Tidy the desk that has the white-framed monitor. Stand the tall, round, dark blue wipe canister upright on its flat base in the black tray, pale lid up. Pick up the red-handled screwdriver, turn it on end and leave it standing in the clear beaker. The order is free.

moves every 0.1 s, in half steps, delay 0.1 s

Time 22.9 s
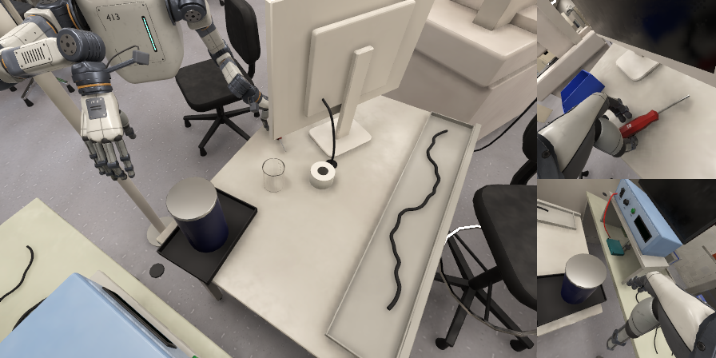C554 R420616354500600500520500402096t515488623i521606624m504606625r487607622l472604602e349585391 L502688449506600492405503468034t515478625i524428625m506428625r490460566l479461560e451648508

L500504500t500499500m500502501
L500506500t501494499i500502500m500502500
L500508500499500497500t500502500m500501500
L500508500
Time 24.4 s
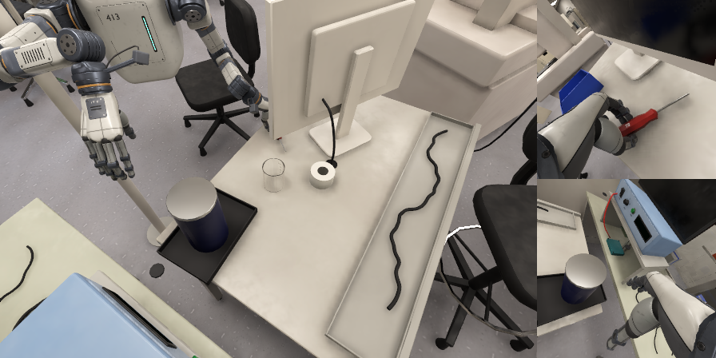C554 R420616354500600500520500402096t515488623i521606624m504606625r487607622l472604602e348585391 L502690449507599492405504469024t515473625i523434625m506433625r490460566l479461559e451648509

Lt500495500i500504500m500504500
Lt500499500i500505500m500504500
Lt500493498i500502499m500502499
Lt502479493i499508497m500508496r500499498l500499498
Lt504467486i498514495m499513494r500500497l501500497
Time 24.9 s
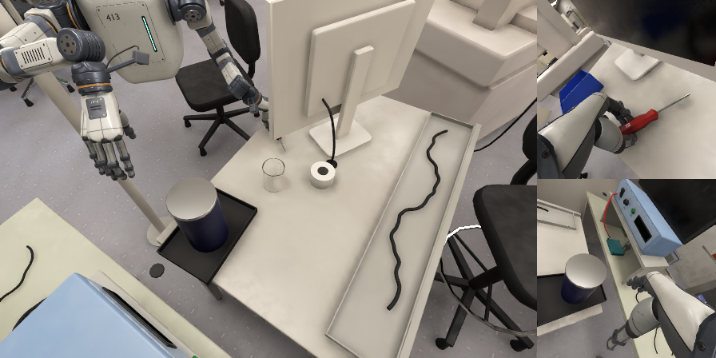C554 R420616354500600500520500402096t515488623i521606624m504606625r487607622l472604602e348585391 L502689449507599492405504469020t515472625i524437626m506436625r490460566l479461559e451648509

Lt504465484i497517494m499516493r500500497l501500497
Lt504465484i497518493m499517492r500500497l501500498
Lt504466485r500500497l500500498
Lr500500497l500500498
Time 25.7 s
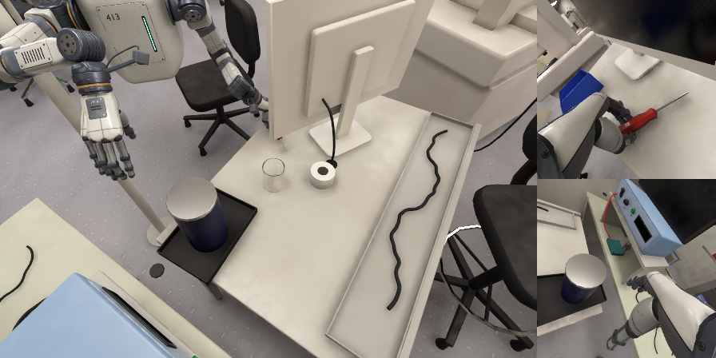C554 R420616354500600500520500402096t515488623i521606624m504606625r487607622l472604602e348585391 L502690449507599492405504469017t515469624i523437625m506437625r490460559l479460553e451648509

L492470493502506497500
L483466485505514491500r499499499l500499499
L475468476510520487500
L469474470512526484500
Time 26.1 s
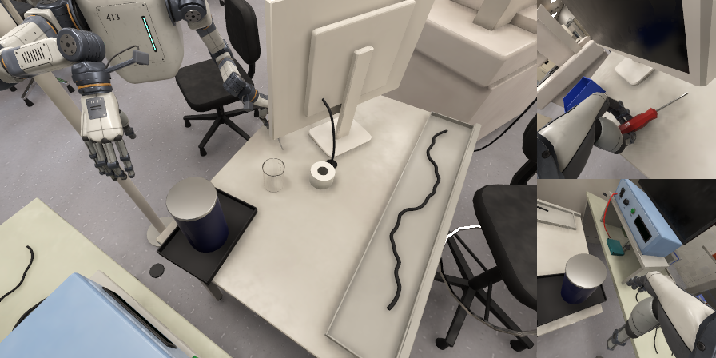C554 R420616354500600500520500402096t515488623i521606624m504606625r487607622l472604602e348585391 L499684446511599494403509476017t515469624i523437625m506437625r490459557l478459552e451648508

L467482466513528482500r500498499l500499499
L466486463514530480500
L469488463513528482500
L469488463515528483500
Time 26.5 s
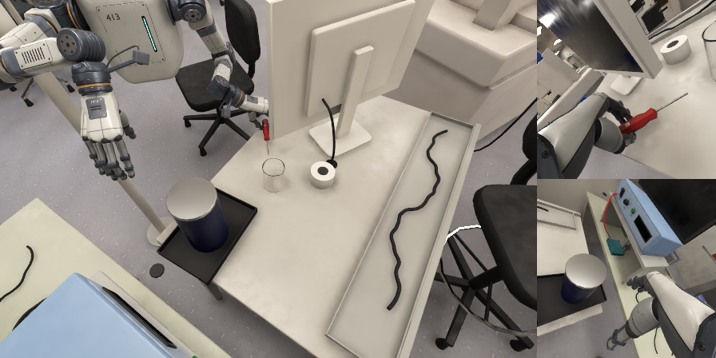C554 R420616354500600500520500402096t515488623i521606624m504606625r487607622l472604602e349585391 L492680439524597501403524498017t515469624i523437625m506437625r490457556l478458551e454649506

L469488463516528481500e496510479
L472488460516528481500e491512476
L473486459517528482500e497512473
L476480458517528482500e491512472
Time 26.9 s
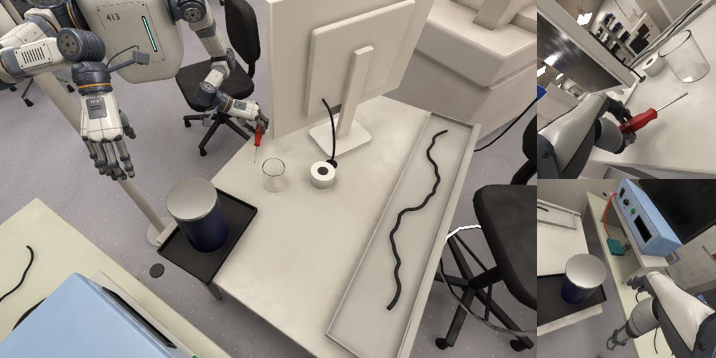C554 R420616354500600500520500402096t515488623i521606624m504606625r487607622l472604602e349584391 L486677431539592506410536522017t515469624i523437625m506437625r490457556l478458551e454651501

L480476456517526482500e488512470
L484468453518526481500e497512461
L490460450518524481500e508512456
L497450447521522480500e505512445
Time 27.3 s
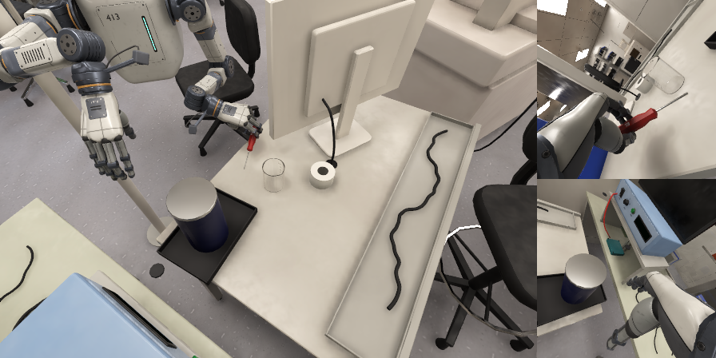C554 R420616354500600500520500402096t515488623i521606624m504606625r487607622l472604602e349585391 L483670421553584509422544545017t515469624i523437625m506437625r490457556l478458551e453654494

L501440443524520479500e504510435
L510432441526518480500e501506428
L520426442526514480500
L528422445528510480500
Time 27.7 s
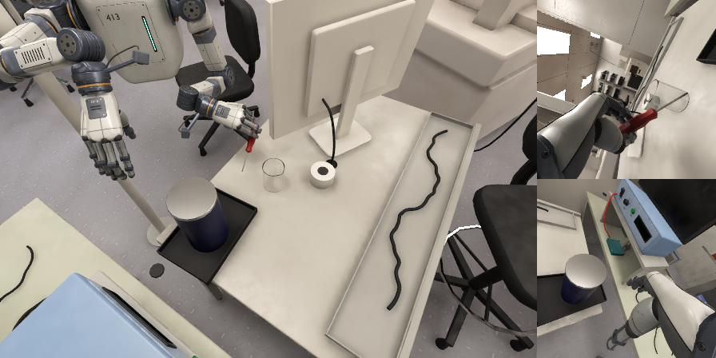C554 R420616354500600500520500402096t515488623i521606624m504606625r487607622l472604602e349584391 L485656409567573515437545563017t515469624i523437625m506437625r490457556l478458551e453656480

L531428448529508478500
L534438455531508479500
L536444459531506479500e520484442
L537458466530504481500e505488456
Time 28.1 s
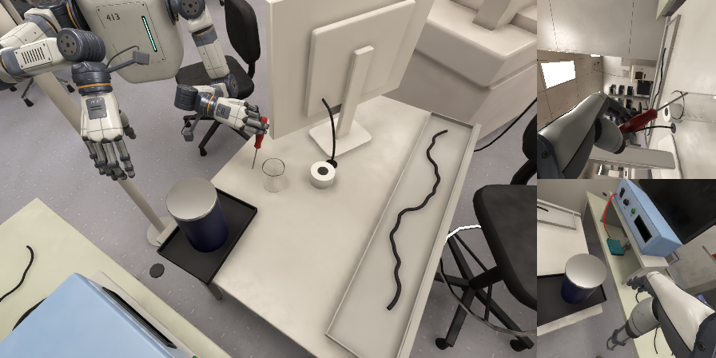C554 R420616354500600500520500402096t515488623i521606624m504606625r487607622l472604602e348585391 L492641398579556526447538576017t515469624i523437625m506437625r490457556l478458551e458653462

L535470472532504482500t503466484
L531482479529504482500
L527492486525504485500
L521500489521504489500
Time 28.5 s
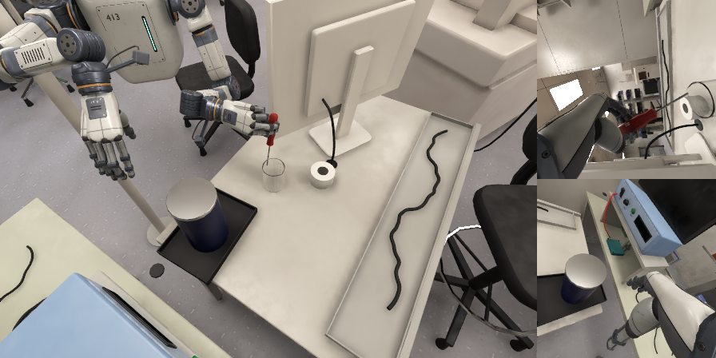C554 R420616354500600500520500402096t515488623i521606624m504606625r487607622l472604602e348585391 L500634393586537535454527585017t515468624i523437625m506437625r490457556l478458551e461651455

L513502494514502492500
L508502498508502495500
hold
L499500502500500500500
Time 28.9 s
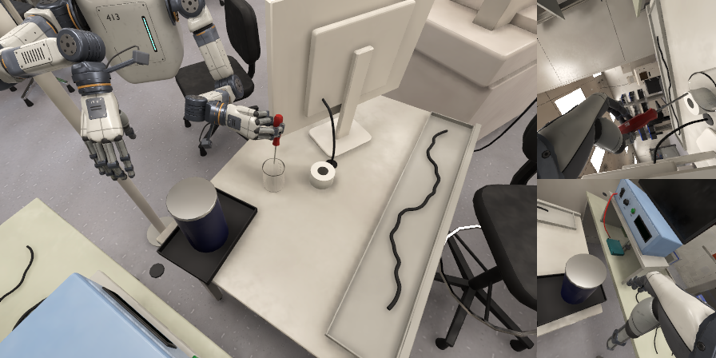C554 R420616354500600500520500402096t515488623i521606624m504606625r487607622l472604602e348585391 L503634391588529537457521588017t515468624i523437625m506437625r490457556l478458551e463649454

hold
L498500499
hold
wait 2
L498516499
